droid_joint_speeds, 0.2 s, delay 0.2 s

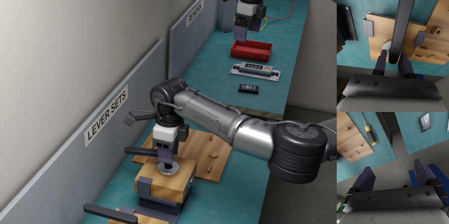R joints 114 8 -92 78 113 -96 71, 516 38 313, 0 0 -100, 0 -100 0, 94. L joints 117 75 -117 89 97 -89 27, 481 549 154, 0 0 -100, 25 -97 0, 30. Torso joints 247. Camera -11 1336 861, 45 -72 -53, -84 -55 3

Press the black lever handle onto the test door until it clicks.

[0.00, 0.00, 0.00, -0.01, 0.00, 0.00, 0.00, 0.00, 0.01, -0.01, 0.02, -0.02, 0.00, -0.02, -0.01, 0.68, 0.000]
